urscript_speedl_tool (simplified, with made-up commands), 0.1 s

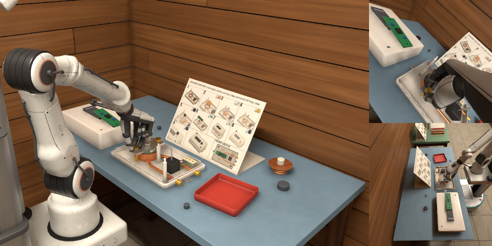R -190 709 1362, -1 100 -1, 46 1 89, 15, tips 23 50 176, 34 84 177, 9 87 178, -14 61 79, -31 60 72. Base. Camera 787, 1 41 91, 100 -2 0

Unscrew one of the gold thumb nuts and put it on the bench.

speedl(in_tool([-0.004, 0.008, 0.000, 0.00, 0.00, -0.53]), a=5)
rq_move(255)
set_thumb([0.000, 0.000, 0.000])
set_index([0.000, 0.000, 0.000])
set_middle([0.000, 0.000, 0.000])
set_ring([0.000, 0.000, 0.000])
set_little([0.000, 0.000, 0.000])
set_base([0.000, 0.000, 0.00])
